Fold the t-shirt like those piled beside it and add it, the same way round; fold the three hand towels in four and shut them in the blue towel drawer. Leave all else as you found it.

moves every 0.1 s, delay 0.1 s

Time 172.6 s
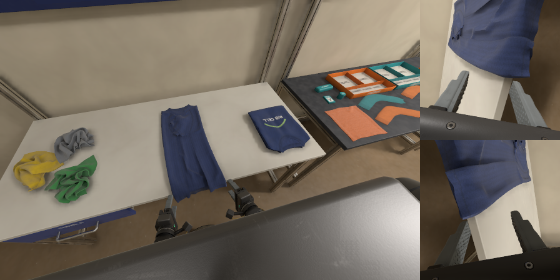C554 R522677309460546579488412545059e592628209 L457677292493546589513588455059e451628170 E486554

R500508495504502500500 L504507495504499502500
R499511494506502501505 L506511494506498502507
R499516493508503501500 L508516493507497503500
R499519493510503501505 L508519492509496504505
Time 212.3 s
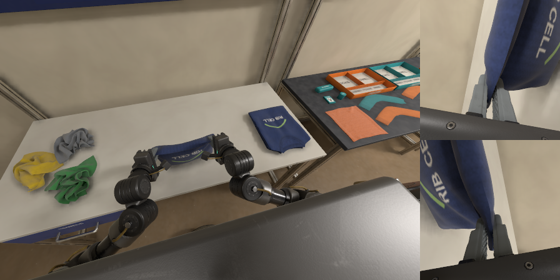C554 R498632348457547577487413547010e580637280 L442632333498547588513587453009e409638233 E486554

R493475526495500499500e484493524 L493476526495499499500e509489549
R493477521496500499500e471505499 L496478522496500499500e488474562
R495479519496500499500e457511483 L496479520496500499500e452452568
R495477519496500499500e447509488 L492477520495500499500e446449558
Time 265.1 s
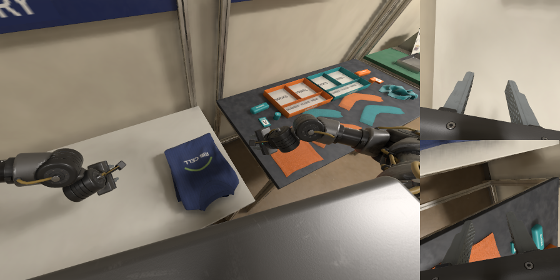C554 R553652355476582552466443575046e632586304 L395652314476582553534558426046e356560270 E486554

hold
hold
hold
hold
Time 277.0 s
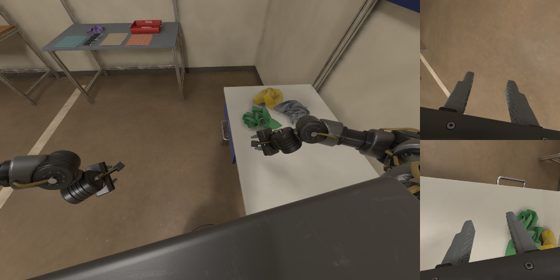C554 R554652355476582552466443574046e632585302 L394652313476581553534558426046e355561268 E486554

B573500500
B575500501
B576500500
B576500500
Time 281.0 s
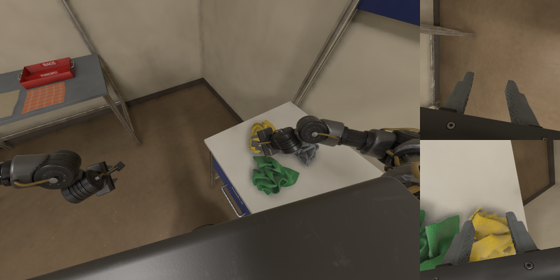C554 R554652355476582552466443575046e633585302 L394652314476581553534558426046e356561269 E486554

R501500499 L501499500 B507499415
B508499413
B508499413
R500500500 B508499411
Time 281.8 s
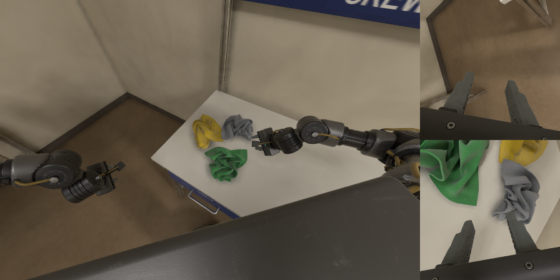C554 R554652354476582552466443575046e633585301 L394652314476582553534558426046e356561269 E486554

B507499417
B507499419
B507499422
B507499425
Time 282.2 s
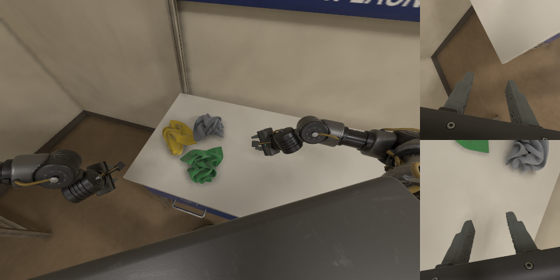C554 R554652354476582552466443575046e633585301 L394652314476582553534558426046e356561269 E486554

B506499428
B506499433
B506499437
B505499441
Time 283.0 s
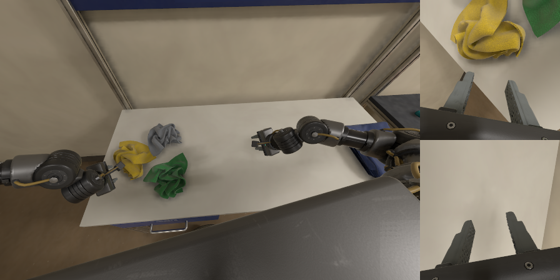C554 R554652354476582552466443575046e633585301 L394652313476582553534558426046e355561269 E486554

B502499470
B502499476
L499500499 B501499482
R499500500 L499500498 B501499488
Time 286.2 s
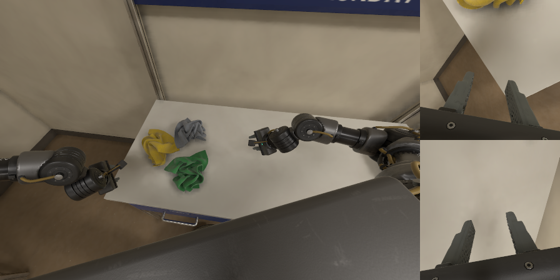C554 R550652355478583550466445576046e629587306 L397652315476583550537556426046e359560274 E486554

R453508506488504496500e436502555 L535507525491490494500
R450511506488504495500e431489556 L538509524490489493500
R451513506488505495500e431480551 L538512522489488492500
R452515504487505495500e432479542 L537515519489488492500
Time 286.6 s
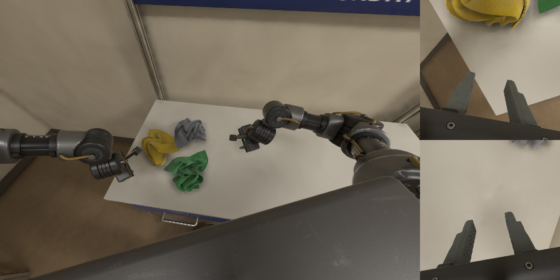C554 R533655357483590539468457585043e606589324 L409655323478590538550544426043e373560289 E486554

R454516503487505495500e433477535 L535516518490488492500
R456518504487505495497e433477528 L534517516490489492497
R458520504488504495500e434481520 L533519514490489491500
R459521505488504496500e437491511 L532520512490489491500
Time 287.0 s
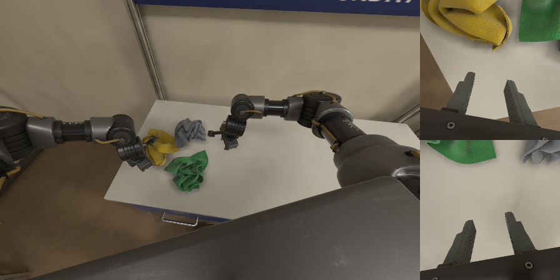C554 R516662358492597524472475593043e580580339 L423661331483596521566528430042e386564298 E486554

R460522504488503496500 L531522510491488492500
R462526504490500497500 L529526508492489492500
R466529503492496498500 L527530506493490492500
R472530503494495498500 L522531504495492493500
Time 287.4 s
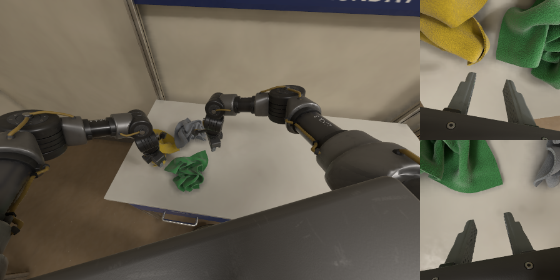C554 R500671360498600508474491596040e556580341 L436670335491599507578511439040e397571302 E486554

R478526503495495498500 L517529502497494495500e518520501
R486519503497497499500 L510522501498496497500
R491512502498498500500 L506515501499497498500
R497506500 L503507500
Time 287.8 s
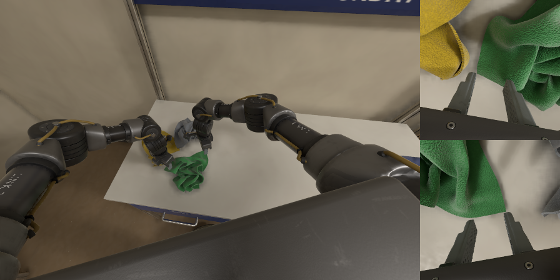C554 R491681361500600501468499595040e539584336 L443681336498600500584501446040e405579303 E486554

hold
hold
hold
hold
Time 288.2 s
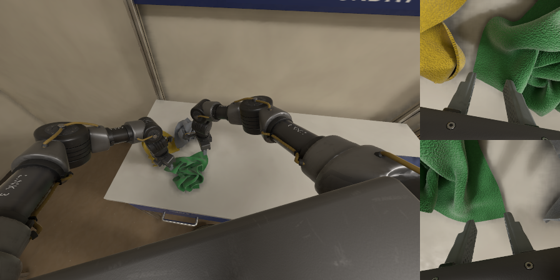C554 R490683361500600500467500595040e536585335 L443683336499600500585501447040e405581303 E486554

hold
R500503500 L500503501500499499500
R501507500 L501507501500498499500
R501513499500499500500 L501513501500496500500
R501516500 L502516502500495500500
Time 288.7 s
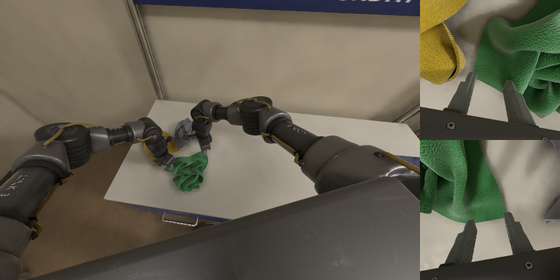C554 R490684362500600500468500595040e536586335 L443684337500600500586500448040e405581302 E486554

R501519499 L501519502500494500500
R501518500500499500500 L501518502500494500500
R501515499 L501515501500495500500
R501511500 L501510501500496500500
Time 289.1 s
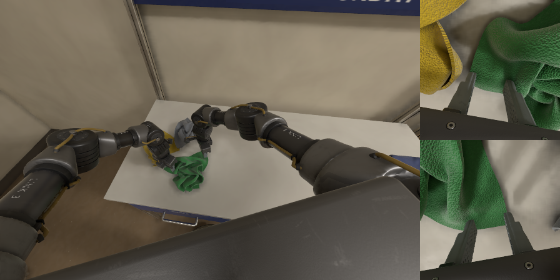C554 R490691361500600500466500594040e533590332 L444691338500600500589500455040e409586301 E486554

L500507501
R500503501
hold
R500502501
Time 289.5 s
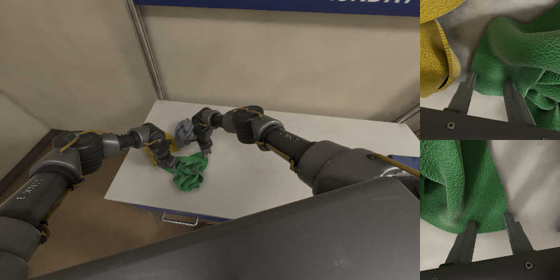C554 R490693362500600500466500594040e531591331 L444692339501600500591499458040e410588302 E486554

hold
L500506500500500500500
L500505500497500494500
L500505500495499489500
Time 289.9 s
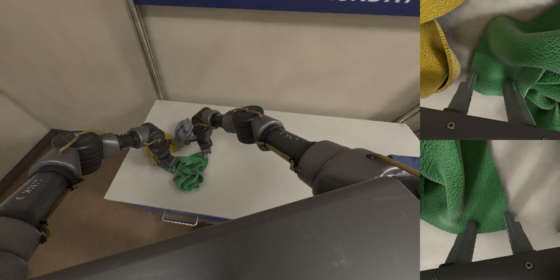C554 R490693362500600500466500594040e531591331 L444692338502600499590498457040e410588302 E486554

L499504500496499491500
R500502501500500500493 L500503500498500496493
L501503500499500498500
R501502500500500500490 L502504499499500498490
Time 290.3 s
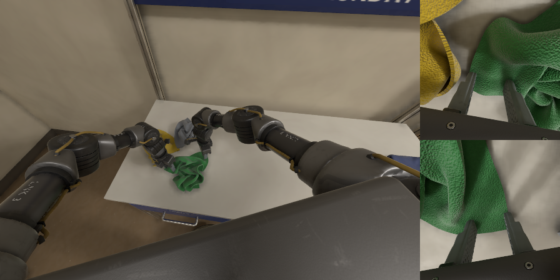C554 R490693362500600500466500594039e532591331 L444693338512599494590487458038e408588301 E486554

L502504499499500498500
R501502500500500500493 L502503498499500498492
L503503498498500497500
R501502500500500500495 L502503498498500497496
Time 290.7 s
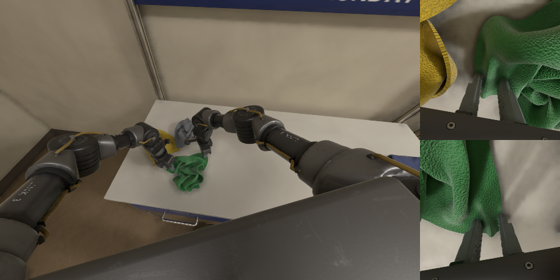C554 R490693361500600500466500594024e532591331 L445693338515599493589483459023e408589300 E486554

L503503498498500497500
R500502500500500499495 L503503498498500497493
L504503498
R500502500500500500495 L503503498499500497493
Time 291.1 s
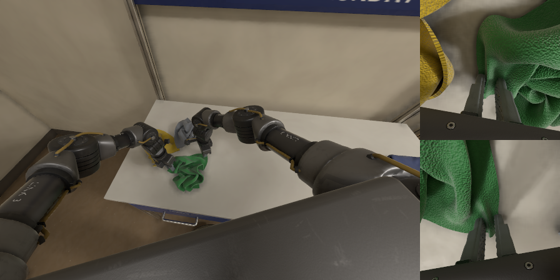C554 R490693361500600500465500594014e532591331 L446693337519598491589479459016e408589300 E486554

R501502500 L504503497499500497500
R501502500500500500497 L503503497498500497500
L503503498498501497500
L503503498498501497494
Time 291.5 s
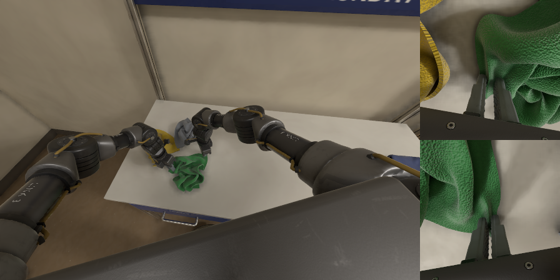C554 R490693361500600500465500594006e532591331 L447692337523597490588475460012e407590300 E486554

R500502501 L502503498498500497500
R500502502 L502503498498500498495
L501503499499500498495
L501504499499500499495
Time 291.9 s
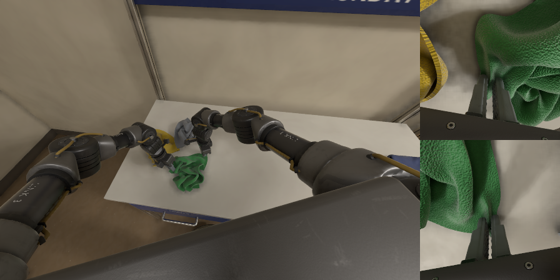C554 R490693361500600500465500594006e531591331 L448692337526596488587471460009e408590300 E486554

R500502501500500500490
hold
hold
hold
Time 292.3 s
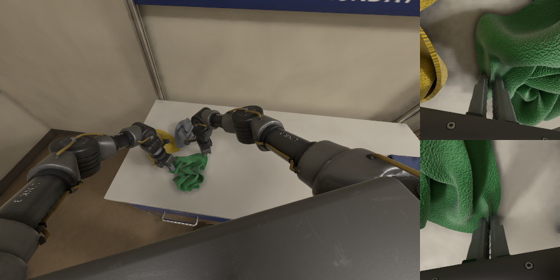C554 R490693362500600500465500594004e531591331 L448692337527596488587471460009e408590300 E486554

hold
R501497501 L499498501501502502500
R501491500 L498492502502505504500
R501481499 L495481505504508508500e495480507
R501473497 L494471506506511510500e494472511
R503467496501501501500 L493464505507513511500
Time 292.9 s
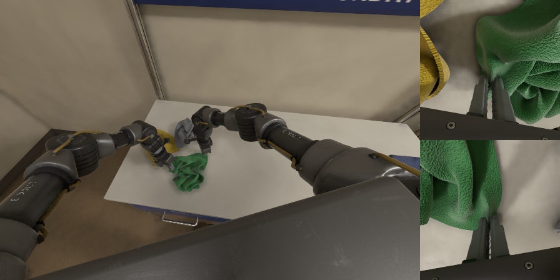C554 R491690361500600500465500594004e534589332 L447689337521597489586476455008e407587300 E486554

R504465494502501501500 L494465501507515510500
R506466493503501501500 L494466499507517510500
R508466493503502501500e526482512 L495468498508518509500
R511469492503502501500e526480511 L495471497508517508500
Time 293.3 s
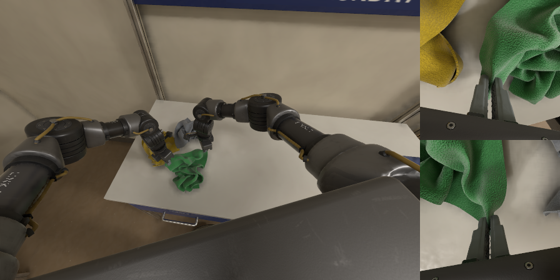C554 R492677359499600503466497594004e544583338 L444676338506600496578493438007e403575304 E486554

R511471492504502501500e523476511 L495474495507516507500
R509478492503501501500e517480508 L497481495505512506500
R507485494e510483506 L498488496503508505500
R504493497 L499495497
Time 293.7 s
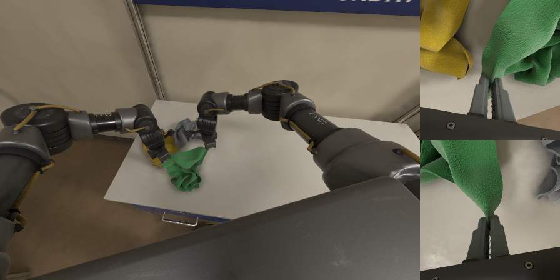C554 R496666356497600508469491595004e553575342 L443665337497600506563507423007e400567305 E486554

L499498500500502501500
R500501500500500500500 L500500500500501500500
hold
hold
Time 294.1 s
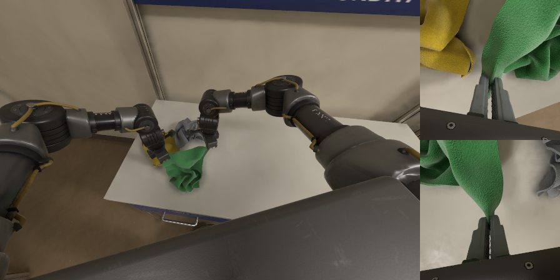C554 R497664355497600508469492595004e554573343 L442664336494600507560509421007e401565305 E486554

hold
hold
hold
hold
hold
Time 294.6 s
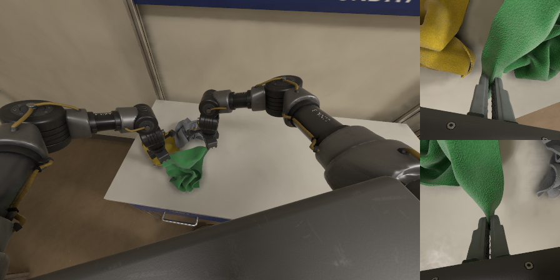C554 R497664355497600508469492595004e554573343 L442664336495600507560509421007e400565305 E486554

hold
R502495499502501500500 L501496500501501501500
R503490499503501501500 L502490500503502501500
R506480499506501502500e512481505 L504480501505504503500
R510472499508501502500e516474506 L506471501507506504500
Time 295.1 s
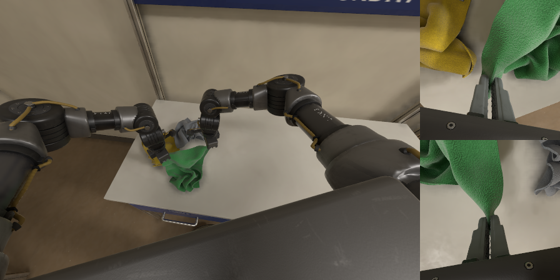C554 R498662355497599511470489595004e555572343 L443662336494599509559511420007e401564305 E486554

R514460499511502503500e518462507 L509460503510509506500e507468507
R516453498513503504500e518456506 L511453503512511507500e513455509
R516446499514503504500e514445505 L511446504514512508500e518446508
R516444500514503504500e509440502 L511444505514512508500e524440506
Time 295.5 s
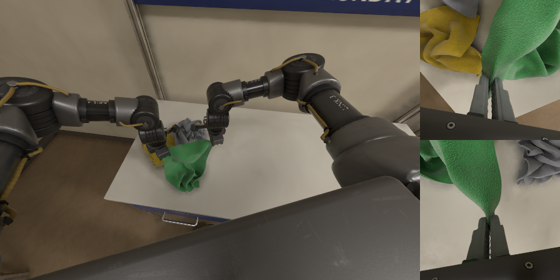C554 R503646355493596526473473592004e562559345 L446646338488596524547526416007e403553307 E486554

R514444501514503504500e503438498 L510444505514510507500e524441502
R512443502515502504500e499435494 L508443506513508507500e528436497
R511443503515501503500e499441491 L507443506514506506500e526442494
R511442504515500503500e498441487 L508442506514505506500e528442489
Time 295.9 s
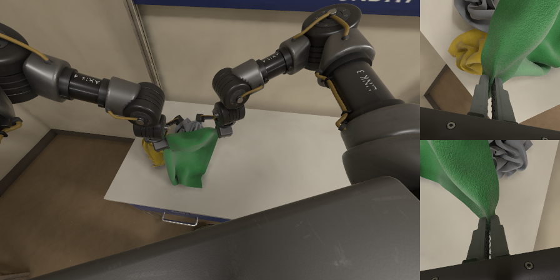C554 R508624355488589544478454586004e565535345 L450624340484589543533546418007e411530309 E486554

R511441506515500503500e499442483 L508442507514504505500e528444485
R511442507515500503500e501444480 L508442508514504505500e527446482
R510441508514501503500e501443476 L507441509514504505500e528445477
R509442509514501503500e504448474 L507441509514504505500e525450475
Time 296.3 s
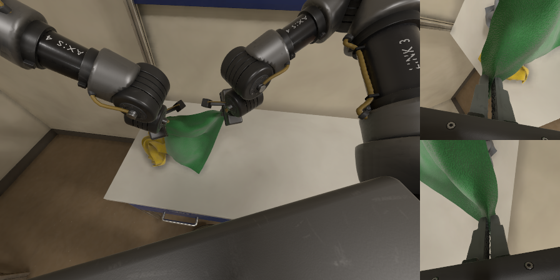C554 R512602358484578561481437575004e565513339 L453602343481578560525562426007e422508303 E486554

R508442510514500503500e508456475 L506442510514504505500e520457475
R507444510514500503500e512464476 L505444510514504504500e512466476
R506451510513500503500e509465474 L504451509512503504500e511469478
R504460509510500503500e506470476 L503460508510502503500e514471476
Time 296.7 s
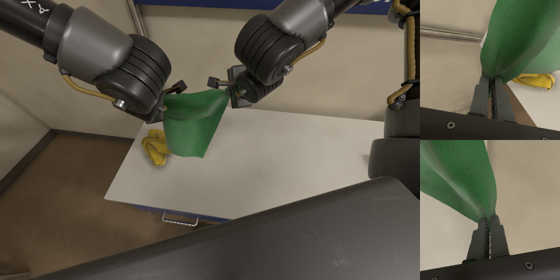C554 R515580361481565574484424563004e568495330 L455580347480565574517576438007e429490294 E486554

R503472507507500502500e505480483 L502472506507502502500e513478481
R501482504505500501500 L501482504505501502500e507487489
R501492503 L501492502e502496496
L500497501501500500500e501499499
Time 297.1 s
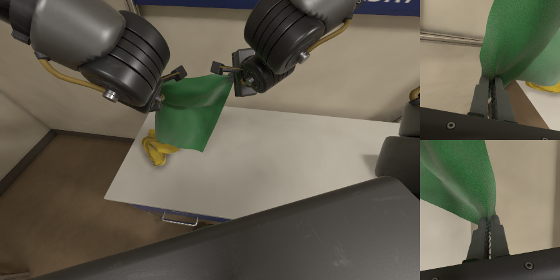C554 R516570364480558579486418556004e571486323 L456570349480557579514582444006e433482287 E486554

Le500499499
hold
hold
hold
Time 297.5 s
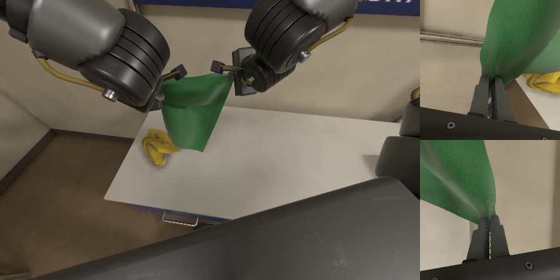C554 R517569364480557579486418556004e571486322 L456569348480557579514582444006e434481286 E486554

R500499499
hold
R500499500
hold
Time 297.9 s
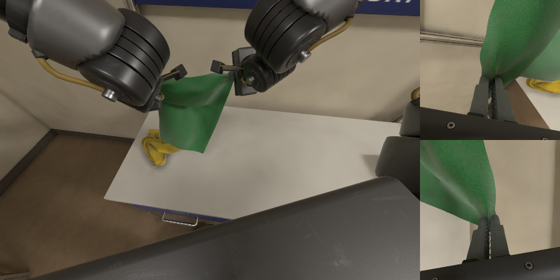C554 R516569364480557579486418556004e571486322 L456569348480557579514582444006e433482286 E486554

hold
L500499499
hold
hold
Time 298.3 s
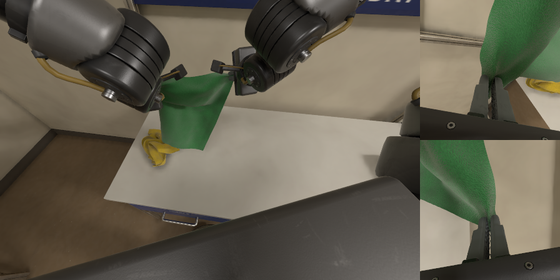C554 R517569364480557579486418556004e571486322 L456569348480557579514582444006e433482286 E486554

hold
hold
hold
hold
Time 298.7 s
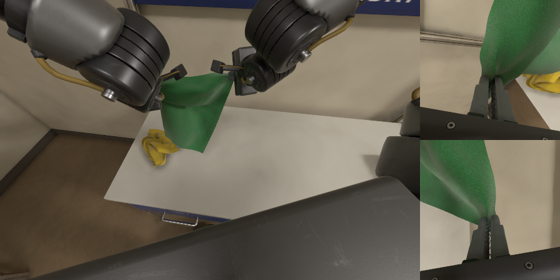C554 R517569364480557579486418556004e571486322 L456569348480557579514582444006e433481286 E486554

hold
hold
hold
hold
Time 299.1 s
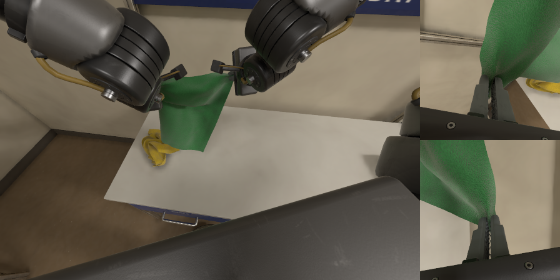C554 R517569364480557579486418556004e571486322 L456569348480557579514582444006e433481286 E486554

hold
hold
hold
hold
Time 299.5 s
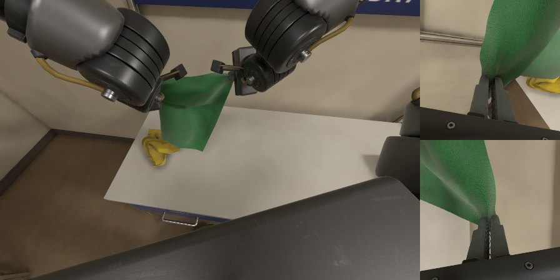C554 R517569364480557579486418556004e571486322 L456569348480557579514582444006e433481286 E486554

hold
hold
hold
hold
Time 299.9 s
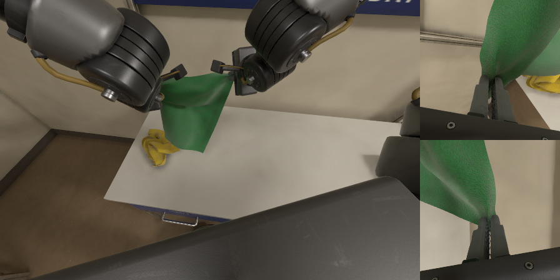C554 R517569364480557579486418556004e571486322 L456569348480557579514582444006e433481286 E486554

hold
hold
hold
hold
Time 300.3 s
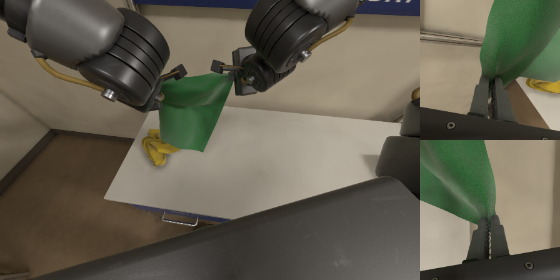C554 R517569364480557579486418556004e571486322 L456569348480557579514582444006e433481286 E486554

hold
hold
hold
hold
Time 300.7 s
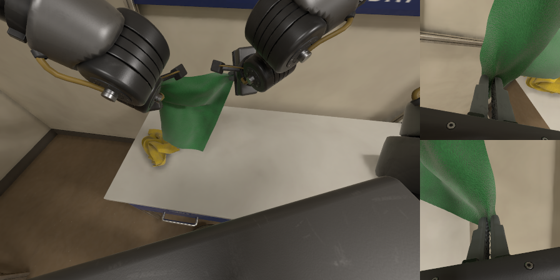C554 R517569364480557579486418556004e571486322 L456569348480557579514582444006e433481286 E486554

hold
hold
hold
hold
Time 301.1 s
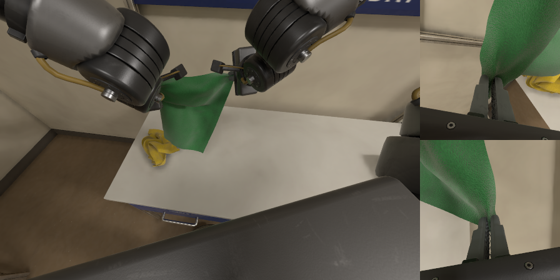C554 R517569364480557579486418556004e571486322 L456569348480557579514582444006e433481286 E486554

hold
hold
hold
hold
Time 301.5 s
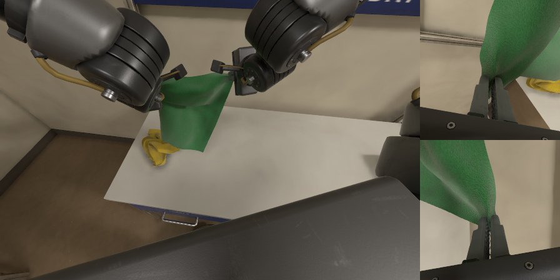C554 R517569364480557579486418556004e571486322 L456569348480557579514582444006e433481286 E486554

hold
hold
hold
hold
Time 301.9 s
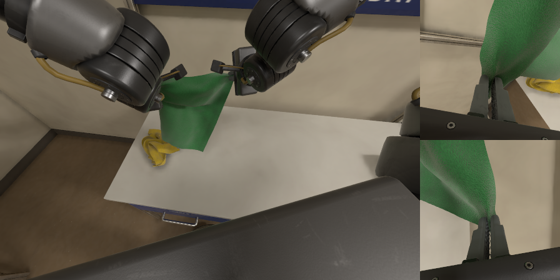C554 R517569364480557579486418556004e571486322 L456569348480557579514582444006e433481286 E486554

hold
hold
hold
hold
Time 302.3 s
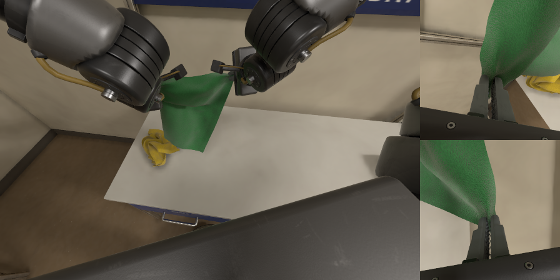C554 R517569364480557579486418556004e571486322 L456569348480557579514582444006e433481286 E486554

hold
hold
hold
hold
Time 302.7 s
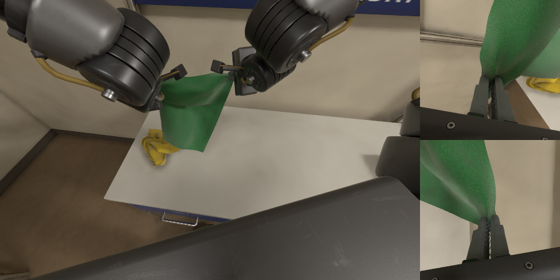C554 R517569364480557579486418556004e571486322 L456569348480557579514582444006e433481286 E486554

hold
hold
hold
hold
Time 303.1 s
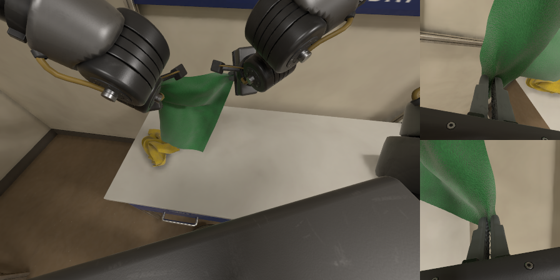C554 R517569364480557579486418556004e571486322 L456569348480557579514582444006e433481286 E486554

B496500500
B487500500
B474500500
B460500500
